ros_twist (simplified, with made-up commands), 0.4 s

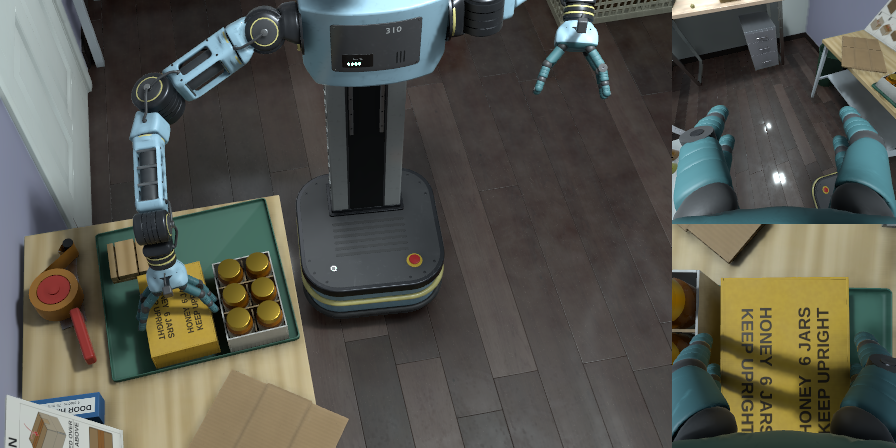R 562 -482 844, 43 7 -90, 17 -99 0, 112, tips 19 -79 124, 19 78 124, -19 81 122, -19 -80 124. L 330 367 1185, 80 -18 -57, -25 -97 -4, 112, tips 19 66 131, 19 -66 131, -19 -66 131, -19 66 131. Base. Camera 1488 -185 2547, -55 3 -84, 10 99 -3

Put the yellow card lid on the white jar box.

right_twist: {linear: {x: 0.001, y: 0.002, z: 0.000}, angular: {x: 0.00, y: 0.00, z: 0.00}}
right_gripper: {position: 0.112}
right_thumb: {thumb_x: 0.000, thumb_y: 0.028, thumb_z: 0.011}
right_index: {index_x: 0.000, index_y: -0.035, index_z: 0.013}
right_middle: {middle_x: 0.000, middle_y: -0.026, middle_z: 0.014}
right_ring: {ring_x: 0.000, ring_y: 0.065, ring_z: 0.029}
left_twist: {linear: {x: -0.001, y: 0.001, z: 0.000}, angular: {x: 0.00, y: 0.00, z: 0.00}}
left_gripper: {position: 0.112}
left_thumb: {thumb_x: 0.000, thumb_y: 0.000, thumb_z: 0.000}
left_index: {index_x: 0.000, index_y: 0.000, index_z: 0.000}
left_middle: {middle_x: 0.000, middle_y: 0.000, middle_z: 0.000}
left_ring: {ring_x: 0.000, ring_y: 0.000, ring_z: 0.000}
cmd_vel: {linear: {x: 0.000, y: 0.000}, angular: {z: 0.000}}
